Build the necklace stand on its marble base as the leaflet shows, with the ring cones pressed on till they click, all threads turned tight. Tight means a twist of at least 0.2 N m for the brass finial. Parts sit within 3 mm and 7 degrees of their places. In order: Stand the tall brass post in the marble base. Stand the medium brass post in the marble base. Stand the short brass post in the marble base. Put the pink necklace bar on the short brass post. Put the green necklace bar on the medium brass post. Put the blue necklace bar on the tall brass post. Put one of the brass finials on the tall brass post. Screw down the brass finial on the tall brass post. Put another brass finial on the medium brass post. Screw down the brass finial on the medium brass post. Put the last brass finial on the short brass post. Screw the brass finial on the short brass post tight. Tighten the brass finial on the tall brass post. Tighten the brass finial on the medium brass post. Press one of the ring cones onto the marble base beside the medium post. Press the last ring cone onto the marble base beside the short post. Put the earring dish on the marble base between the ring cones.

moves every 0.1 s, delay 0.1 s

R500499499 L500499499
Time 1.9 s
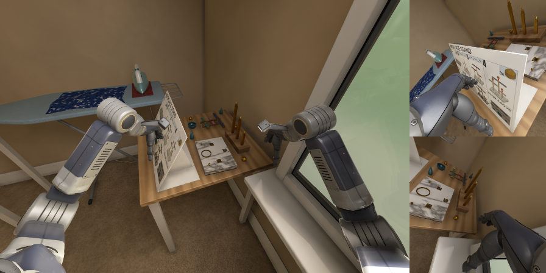C540 R564604359500600500508500600096t515488623i521606624m504606625r487607622l472604602e597603285 L454601363500600500492500400096t515512623i521394624m504394625r487393622l472396602e405598296 E504539

R492499498
R480498496
R466496494
R455494492
R456494492
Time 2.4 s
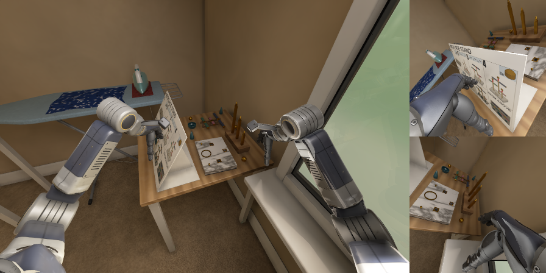C540 R554603358500600500508500600096t515488623i521606624m504606625r487607622l472604602e594602288 L454601363500600500492500400096t515512623i521394624m504394625r487393622l472396602e405598296 E504539

R464496494
R478498496e491494510
R492499497
hold
hold
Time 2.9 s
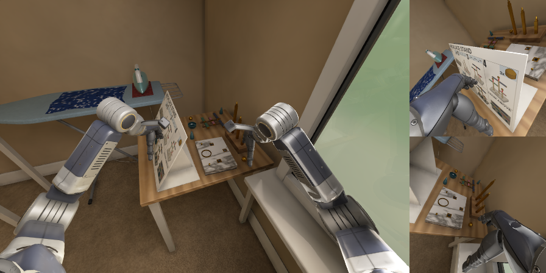C540 R541601356500600500508500600096t515488623i521606624m504606625r487607622l472604602e588600294 L454601363500600500492500400096t515512623i521394624m504394625r487393622l472396602e406598296 E504539

R500499499
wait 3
R500499498
hold
R500499499
hold
R501498499
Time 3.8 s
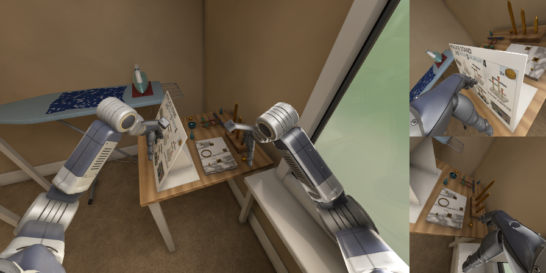C540 R540601356500600500508500600096t515488623i521606624m504606625r487607622l472604602e587600294 L454601363500600500492500400096t515512623i521394624m504394625r487393622l472396602e405598296 E504539

R501494499e500494500 L500494499e500495500
R500487499e500487500 L500486499e500487500
R500479499e499480501 L500479499e501480501
R500474498e499476502 L500474498e501476502
R500474499e499476502 L501473499e501476502
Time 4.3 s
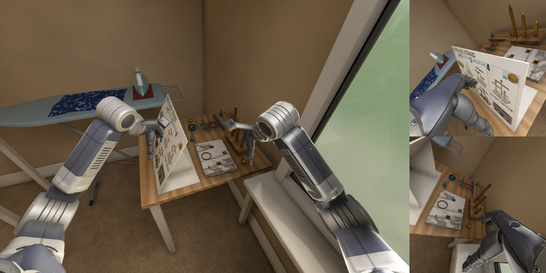C540 R540600356500600500508500600096t515488623i521606624m504606625r487607622l472604602e587600295 L454601363500600500492500400096t515512623i521394624m504394625r487393622l472396602e405599296 E504539

R501477499e499478501 L501477499e501478501
R501479499e500479500 L500479499e500479500
R501479499e500479500 L500479499e500479500
R500482499e500481499 L500482499e500481499
R500489499e500487497 L500489499e500487497
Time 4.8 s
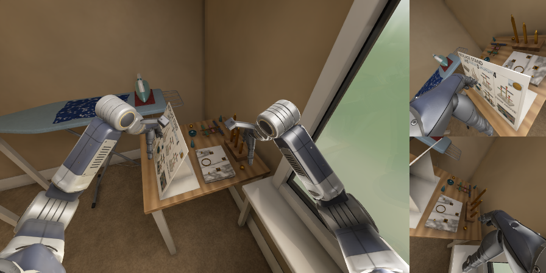C540 R541599356500600500508500600096t515488623i521606624m504606625r487607622l472604602e587600295 L454600363500600500492500400096t515512623i521394624m504394625r487393622l472396602e405598297 E504539

hold
hold
L501500499
hold
hold
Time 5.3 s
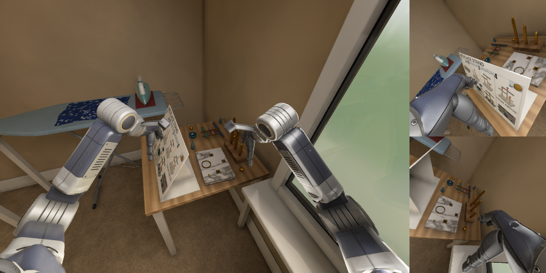C540 R540601356500600500508500600096t515488623i521606624m504606625r487607622l472604602e587600294 L454602363500600500492500400096t515512623i521394624m504394625r487393622l472396602e405598296 E504539

B502502500
B510510500
B520520500
B530529500
B536536500
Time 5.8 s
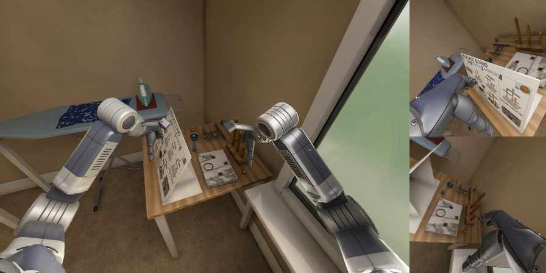C539 R540601357499600500508500600096t515488623i521606624m504606625r487607622l472604602e587600294 L454601364499600500492500400096t515512623i521394624m504394625r487393622l472396602e405598296 E504539

R497500501 B541541500
B542542500
B540539500
B536535500
B529528499
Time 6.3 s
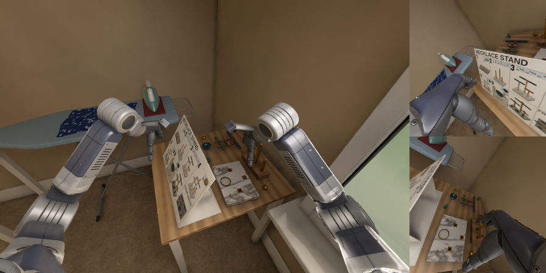C540 R541601355500600500508500600096t515488623i521606624m504606625r487607622l472604602e588600294 L454602363500600500492500400096t515512623i521394624m504394625r487393622l472396602e406598295 E504539

B520520499
B509510500
hold
hold
hold
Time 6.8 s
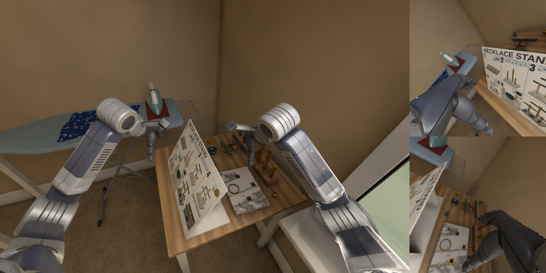C540 R541601355500600500508500600096t515488623i521606624m504606625r487607622l472604602e588600294 L455602362500600500492500400096t515512623i521394624m504394625r487393622l472396602e406598296 E504539

hold
hold
hold
hold
hold
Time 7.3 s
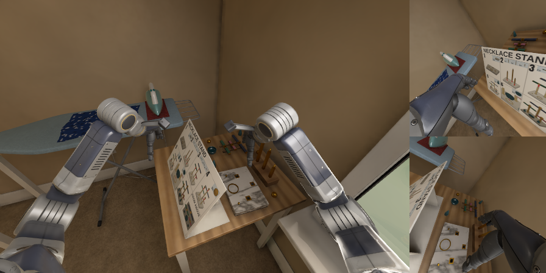C540 R540601355500600500508500600096t515488623i521606624m504606625r487607622l472604602e588600294 L454602363500600500492500400096t515512623i521394624m504394625r487393622l472396602e406598296 E504539

hold
hold
Rm500497500
Ri498500500m500480498r500487501l500497502
Ri496500500m500453483r500460494l502476507
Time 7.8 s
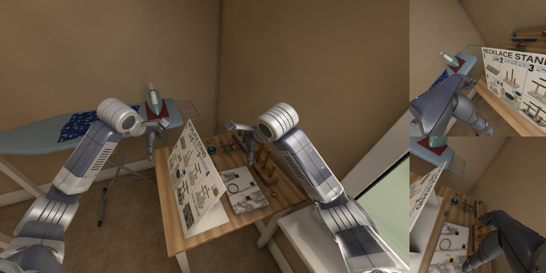C540 R540601356500600500508500600096t515488623i521606624m504606625r487607622l472604602e587600294 L454602363500600500492500400096t515512623i521394624m504394625r487393622l472396602e405598296 E504539

Ri495500500m502445459r502440468l506444494
Rm503463455r503452451l507441464
Ri498500500m502487469r502478455l504465454
Rr501496477l501493469
Rl500501487
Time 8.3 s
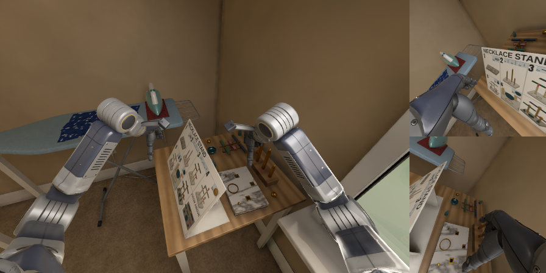C540 R540601356500600500508500600071t515488623i515605624m506544576r490540571l478538568e587600294 L454602363500600500492500400096t515512623i521394624m504394625r487393622l472396602e405598296 E504539

Rt500501500i500498500r500500497
R506500506500498500500t500510501i500490501
R514502517500495500500t500514501i500487501
R523503528500492500500t500515501i500485501
R529504535500490500500t500513500i500486500
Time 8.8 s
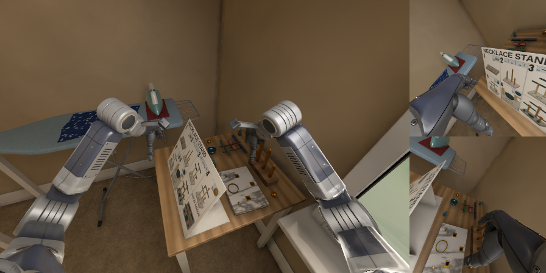C540 R544602361500600500503500600054t515500624i515593625m506544574r490540566l478539560e589600294 L454602363500600500492500400096t515512623i521394624m504394625r487393622l472396602e405598296 E504539

R532504539501489500500t500513500i500487500
R532504541501489500500t500513500i500488500
R532504541501489500500t500511500i500488500
R532504541501489500500t500509500i500490500
R532504541501489500500t500508500i500495500
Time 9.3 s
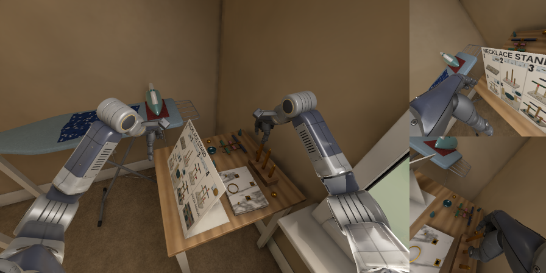C540 R561604383500600499482501598024t515519624i515572625m506544574r490540566l478539560e591594295 L454602363500600500492500400096t515512623i521394624m504394625r487393622l472396602e405598296 E504539

R531504539501489500500t500503499i500495499l500501499
R524507530501491500500t500499500i499500500
R514511518501494500500t500504499i500496499
R507509508t501517496i502485496m500500497r500501498l501500498
R502503502501499500500t500500501i500501500m499500500r500501500l501500500
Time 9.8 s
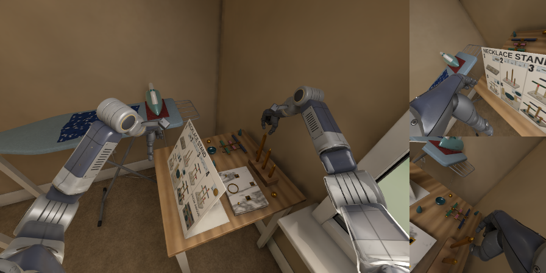C540 R574609399500600499467501594014t515526624i515566625m506544574r490540566l478539559e588583302 L454602363500600500492500400096t515512623i521394624m504394625r487393622l472396602e405598296 E504539

R500500500t500496502m500500501r500500501
hold
Rt500498500
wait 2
R500499498
hold
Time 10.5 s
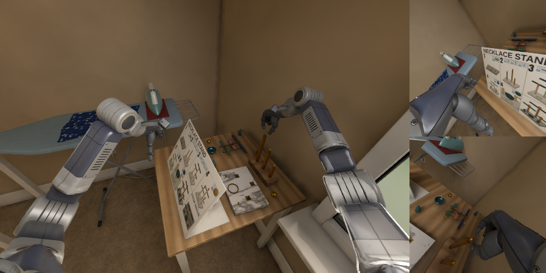C540 R574609400500600500466500594016t515525624i515568625m506544574r490540566l479539559e587583302 L454602363500600500492500400096t515512623i521394624m504394625r487393622l472396602e405598296 E504539

R500507498
R501517499e500505498
R501522499e500507498
R501522499
R500516498
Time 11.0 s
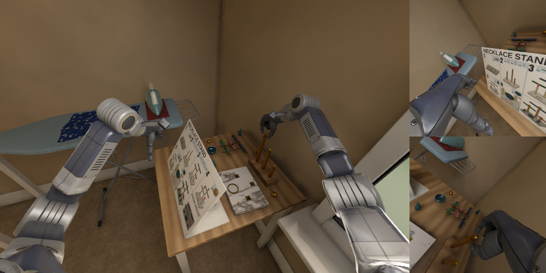C540 R574617400500600500467500594016t515525624i515568625m506544574r490540566l479539559e588585301 L454602363500600500492500400096t515512623i521394624m504394625r487393622l472396602e405598296 E504539

hold
hold
Rt500502500
Rt500505500i500497500
R500499499t500505500
Rt500505500i500497500
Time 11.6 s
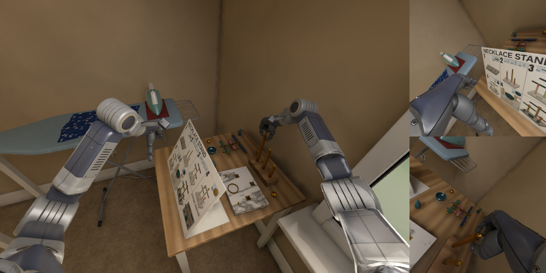C540 R574620400500600500467500594013t515527624i515568625m506544574r490540566l479539559e587587301 L454602363500600500492500400096t515512623i521394624m504394625r487393622l472396602e405598296 E504539

Rt500504500i500497500
Rt500504500i500497500
Rt500504500i500497500
Rt500504500i500497500
Rt499504500i500496500
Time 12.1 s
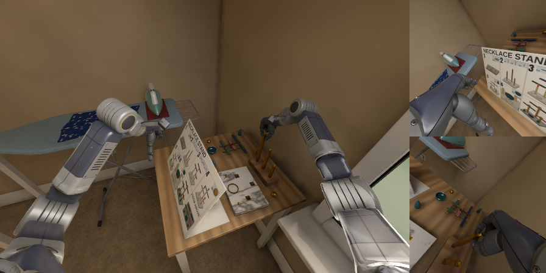C540 R574620400500600500467500594004t516534624i516563625m506544574r490540566l479539559e587587301 L454602363500600500492500400096t515512623i521394624m504394625r487393622l472396602e405598296 E504539

Rt499504500
Rt500501500i500499500
Rt502511496i502490497m500500498r500500498l500500499
Rt503520491i504481492m500500497r500500497l500500497
Rt503524489i504476489m500500497r500500497
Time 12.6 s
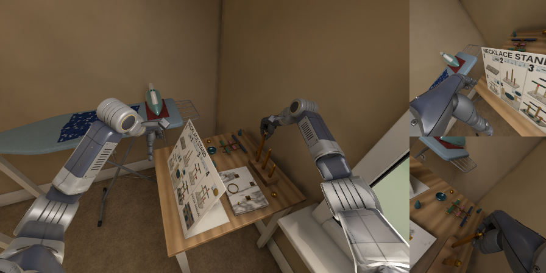C540 R574620400500600500467500594000t515538624i516561625m506544574r490540566l479539559e587587301 L454602363500600500492500400096t515512623i521394624m504394625r487393622l472396602e405598296 E504539

Ri503477490m500500497r500500497l501500497
Ri501477490m500500497r500500497
Rm500500497r500500497l501501498
Rm500500497r500500497l500500498
hold
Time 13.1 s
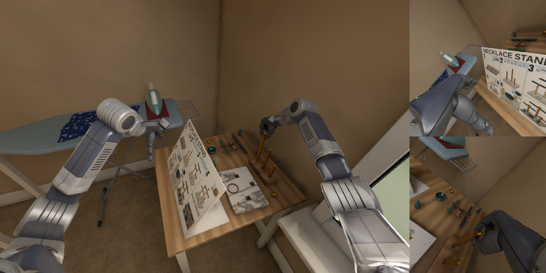C540 R574620400500600500467500594000t515539624i519559625m506544569r490540561l479540555e587587301 L454602363500600500492500400096t515512623i521394624m504394625r487393622l472396602e405598296 E504539

Rt504523490m500500497r500501498l500500498
R500491499
R500480498t505523490m500500497r500501498l500501498
R497469494
R495462487
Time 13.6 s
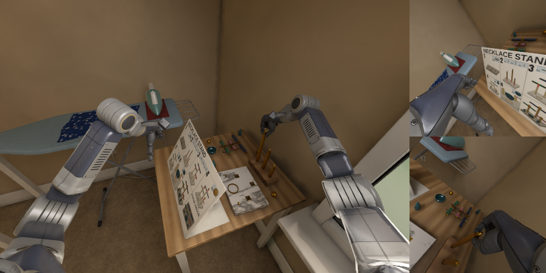C540 R574614399500600500466500594000t515539624i518560625m507544564r490541557l478541552e588586301 L454602363500600500492500400096t515512623i521394624m504394625r487393622l472396602e405598296 E504539

R490471474500501500500t505523490m500501499r499502499l500501499
R485489460500503500500
R482503453499503500500e514530477
R480506452499503500500e511528477
R480506453499503500500e508525478
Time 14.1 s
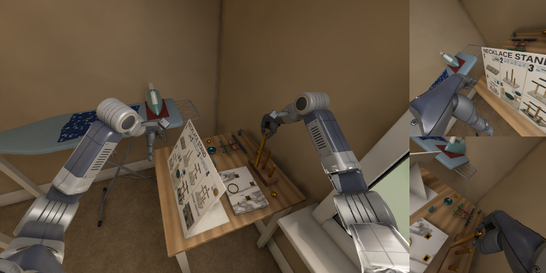C540 R567606382500600501470500595000t516539624i518560625m506545563r490542556l478542551e594592294 L454602363500600500492500400096t515512623i521394624m504394625r487393622l472396602e405598296 E504539

R481505455499503500500
R486508465
R492511479
R496510490
R498505496500501501500
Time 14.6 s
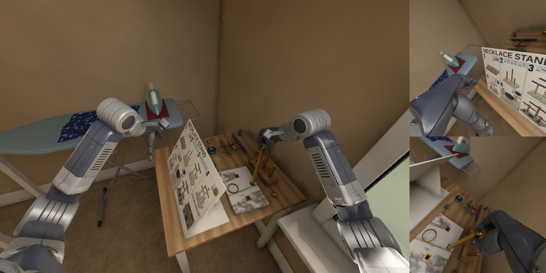C540 R560610365500600500473500596000t516539624i518560625m506545563r490542556l478542550e596604284 L454602363500600500492500400096t515512623i521394624m504394625r487393622l472396602e405598296 E504539

R499502498
R500500498500500500500t506523490r500501500
hold
hold
hold
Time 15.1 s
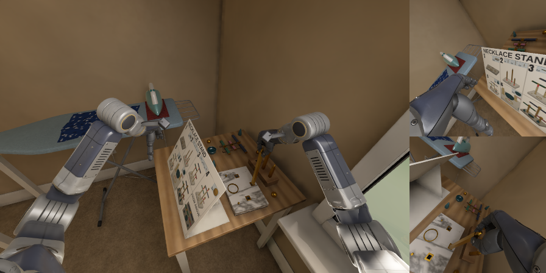C540 R560612364500600500474500597000t518539624i518559625m506545563r490543556l478542550e596606283 L454602363500600500492500400096t515512623i521394624m504394625r487393622l472396602e405598296 E504539

R500500500500502500500
R500500501500504500500
R500501501500504500500
R501501501500504500500
R501501501500505500500
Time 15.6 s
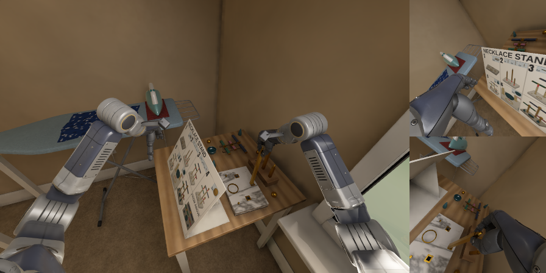C540 R560612365500600500479500598000t519539624i518559625m506545563r490543556l478542550e595606283 L454602363500600500492500400096t515512623i521394624m504394625r487393622l472396602e405598296 E504539

R501501502500505500500
R501501501500504500500
R500500501500503500500
hold
R500499499
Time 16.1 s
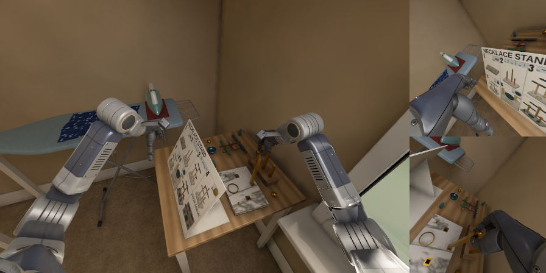C540 R560613366500600500486500599000t519539624i518559625m506545563r490543556l478542550e594606284 L454602363500600500492500400096t515512623i521394624m504394625r487393622l472396602e405598296 E504539

hold
Rt502523490
hold
hold
R501499499501498500500
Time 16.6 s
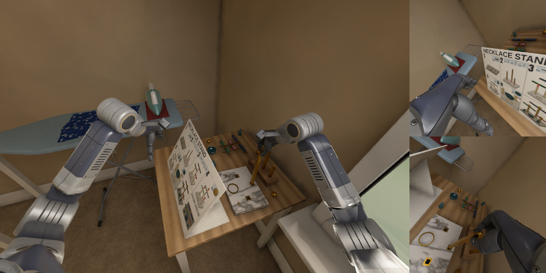C540 R560613366500600500486500599000t519539624i518560625m506545563r490543556l478542550e594606284 L454602363500600500492500400096t515512623i521394624m504394625r487393622l472396602e405598296 E504539

R501499499501495500500
R501499499500493500500
R501499499500493500500
R501499499500493500500
R501499499500494500500
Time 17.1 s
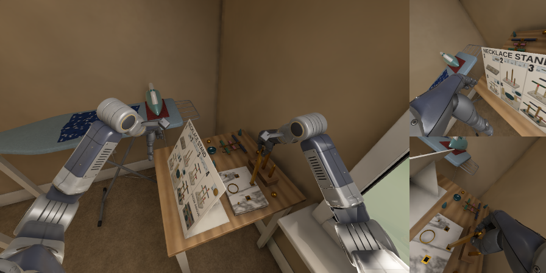C540 R560613366500600500476500597000t519539624i518560625m506545563r490543556l478542550e595606283 L454602363500600500492500400096t515512623i521394624m504394625r487393622l472396602e405598296 E504539

R501499499500495500500
R501499499500495500500
hold
hold
hold
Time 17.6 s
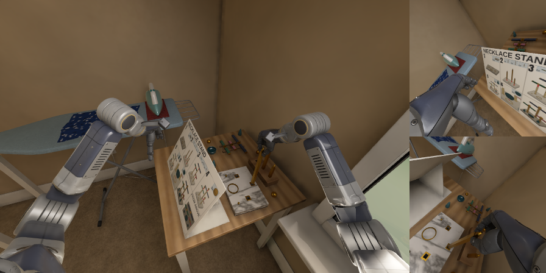C540 R561613366500600500468500595000t519539624i518560625m506545563r490543556l478542550e596606283 L454602363500600500492500400096t515512623i521394624m504394625r487393622l472396602e405598296 E504539

hold
hold
R500500498
hold
R499499498
